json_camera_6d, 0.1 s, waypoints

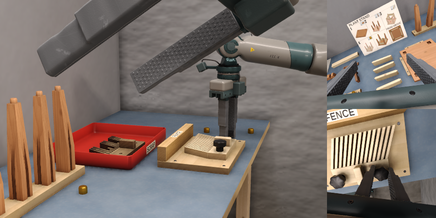R 186 75 1326, 1 98 21, 63 -17 76, 32. L -49 -36 403, -79 49 36, 44 6 90, 128. Base. Camera 397, 0 -98 -20
{"right": {"position": [0.186, 0.075, 1.326], "rotation": [-0.780, -0.119, 0.614, 0.626, -0.167, 0.762], "gripper": 0.032}, "left": {"position": [-0.049, -0.036, 0.403], "rotation": [-0.418, -0.869, 0.266, 0.441, 0.062, 0.895], "gripper": 0.128}, "base": [0.000, 0.000, 0.000]}

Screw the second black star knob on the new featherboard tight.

{"right": {"position": [0.188, 0.075, 1.326], "rotation": [-0.020, -0.198, 0.980, 1.000, -0.016, 0.017], "gripper": 0.022}, "left": {"position": [-0.049, -0.036, 0.403], "rotation": [-0.417, -0.869, 0.266, 0.441, 0.062, 0.896], "gripper": 0.128}, "base": [0.000, 0.000, 0.000]}
